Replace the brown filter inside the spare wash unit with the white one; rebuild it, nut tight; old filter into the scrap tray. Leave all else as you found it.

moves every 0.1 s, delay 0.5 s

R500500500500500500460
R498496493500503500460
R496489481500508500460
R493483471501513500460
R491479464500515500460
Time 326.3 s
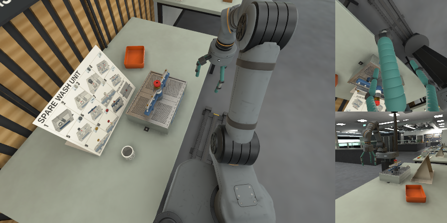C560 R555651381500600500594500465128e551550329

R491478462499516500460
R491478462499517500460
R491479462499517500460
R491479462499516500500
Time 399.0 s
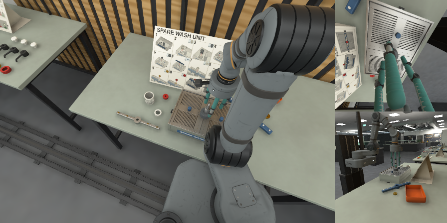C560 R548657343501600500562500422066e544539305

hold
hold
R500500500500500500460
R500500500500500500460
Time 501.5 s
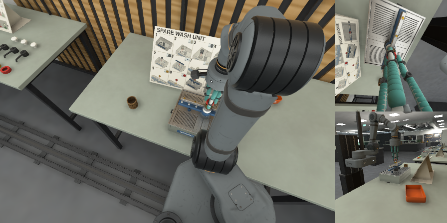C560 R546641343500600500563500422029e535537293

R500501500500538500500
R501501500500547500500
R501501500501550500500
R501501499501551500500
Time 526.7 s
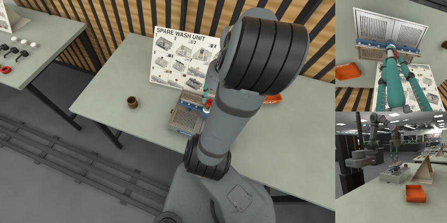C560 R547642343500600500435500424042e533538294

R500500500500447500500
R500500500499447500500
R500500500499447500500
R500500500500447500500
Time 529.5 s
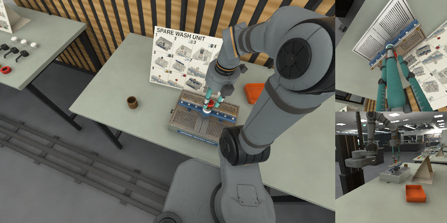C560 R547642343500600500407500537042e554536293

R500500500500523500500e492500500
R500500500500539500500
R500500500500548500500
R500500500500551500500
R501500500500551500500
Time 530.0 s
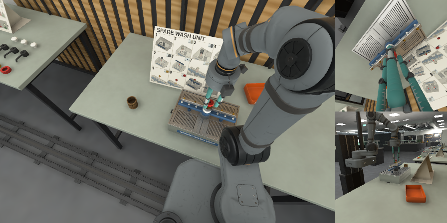C560 R547642343500600500409500541032e554536293

R501500501500551500500
R501500501500552500500
R501500501500552501500
R501500501500552501500e488501501
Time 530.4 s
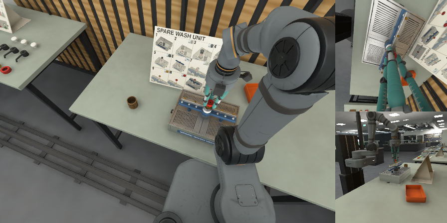C560 R547642343500600500447500585029e549536293

R501500501500552500500
R501500501500553500500
R501500501500552500500
R502500501500552500500
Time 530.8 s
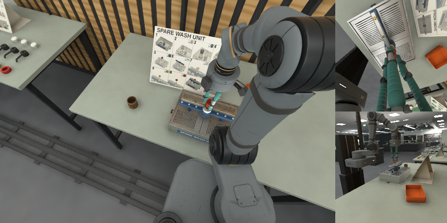C560 R547642343500600500522500598029e546536293

R502500501500552500500
R502500500501552500500
R502500500501552500500
R502500500500552500500
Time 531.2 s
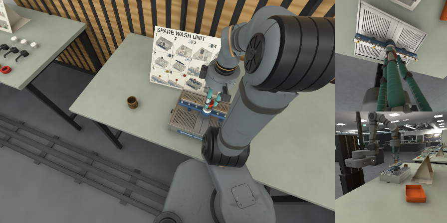C560 R547642343500600500585500553029e541536294

R502500500500552500500
R502500500501552500500
R502500500501551500500
R502500500500552500500
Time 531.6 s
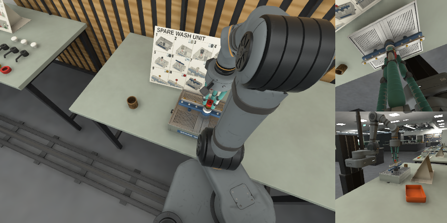C560 R547642343500600500597500477029e538537294

R502500500500552500500
R502500499500552500500
R502500499500550500500
R502500499500543500500
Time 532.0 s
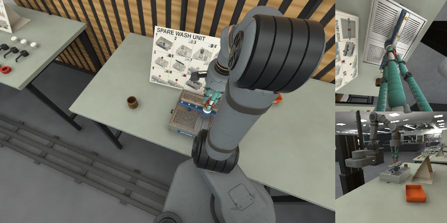C560 R547642343500600500552500415029e536537294

R502500499500536500500
R501500499500532500500
R501500499500529500500
R501500499500529500500
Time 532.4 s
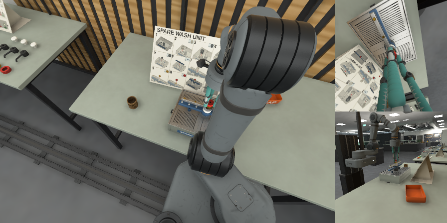C560 R547642343500600500477500403029e534537294

R501500499500530500500
R501500499500530500500
R501500499500531500500
R501500499500531500500
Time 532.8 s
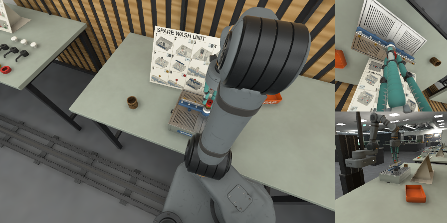C560 R547642343500600500432500427029e533538294

R501500500500529500500
R501500500500520500500
hold
hold
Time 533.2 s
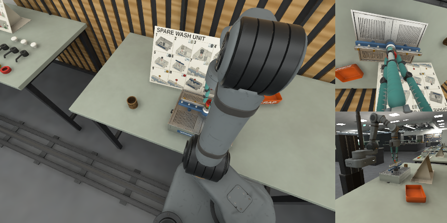C560 R547642343500600500409500460029e532538294

R501500501500503500539
hold
R501499500
hold
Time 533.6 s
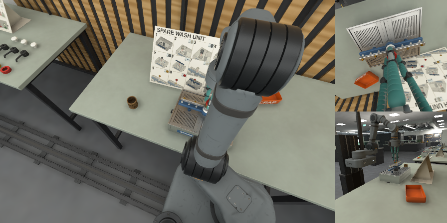C560 R547642343500600500401500489029e532538294

hold
hold
hold
hold
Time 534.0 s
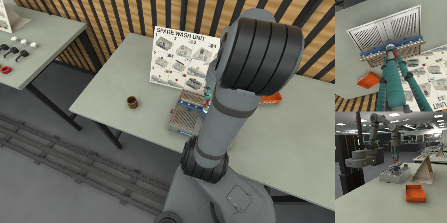C560 R547642343500600500400500491041e531538294

R499499500
R499489500
R496480501500498500500
R482480505500493500500
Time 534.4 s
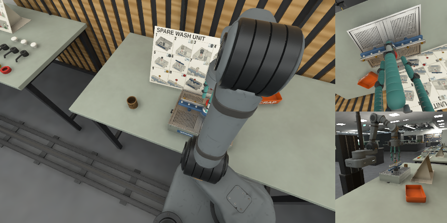C560 R547642343500600500400500492068e531538294

R466487509500488500500
R455496512500485500500
R452503513500483500500
R451508514500482500500
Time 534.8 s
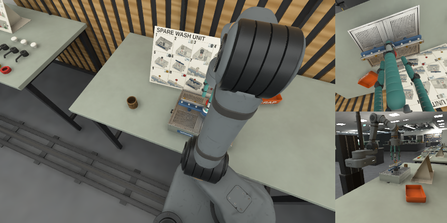C560 R545636343500600500401500489068e530538292

R450510514500482501500
R450512513500483501500
R451513513501483501500
R451515513501483501500
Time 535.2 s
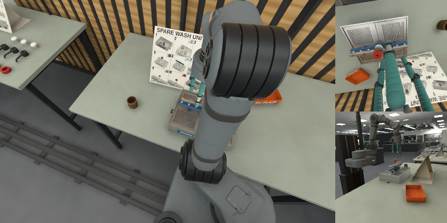C560 R529635348501600500405501470068e525538293

R452516514501483501500
R453517514501483501500
R453518513501483501500
R453519513501483501500
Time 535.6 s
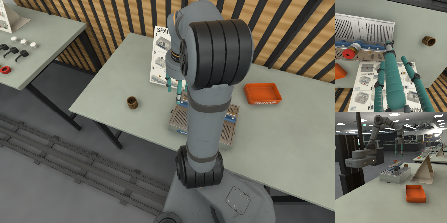C560 R505640354501600500418500443068e516542301

R453521513501483501500
R455523513500484501500
R456524513500484501500
R458527513501485502500
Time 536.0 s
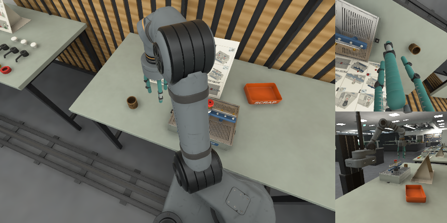C560 R484648360501600500435500424068e506548309

R463529512501487502500
R475527508501491502500
R486522505501495501500
R494512503
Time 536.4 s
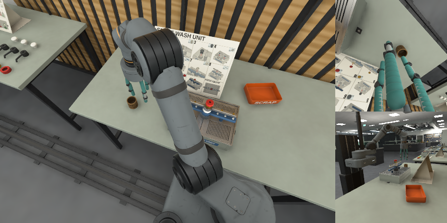C560 R467657364502600499453500412068e493560318

R499504502
R501500501501500501500
hold
hold
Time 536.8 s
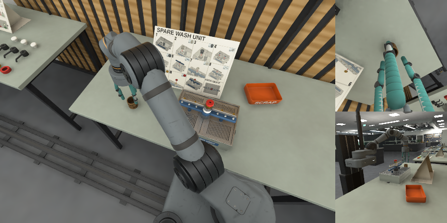C560 R455668367501600499466499406068e486571323

R500497500500495500500
R500494501500490500500
R500494501500486500500
R501497501500485500500
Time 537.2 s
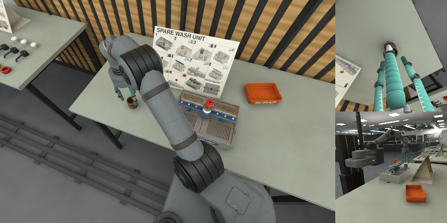C560 R455669368500600500466500406068e486571323

R500506500500487500500
R500515500500491500500
R500520500500495500500
R500519500
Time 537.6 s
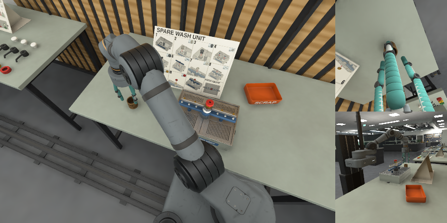C560 R455667368500600500482500402068e486571323

R500512500
hold
hold
hold
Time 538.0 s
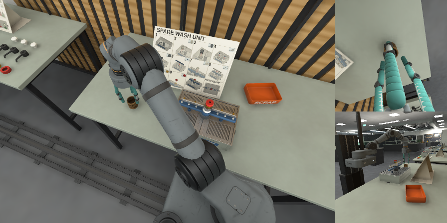C560 R455672368500600500494500400068e486573324

R500500500500500500460
R500500500500500500460
R500500500500500500460
R500500500500500500460
R500500500500500500460
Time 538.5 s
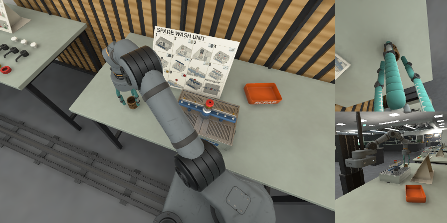C560 R455675368500600500494500400068e485574325

R500500500500500500490
R500500500500500500490
R500500500500500500490
R500494500
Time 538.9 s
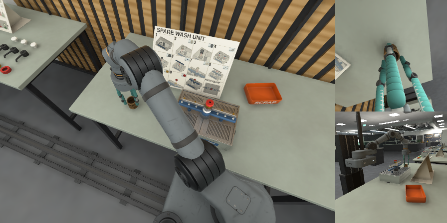C560 R455675368500600500494500400051e485574325

R501484500
R504470499e505486492
R509457498e509479489
R516450496
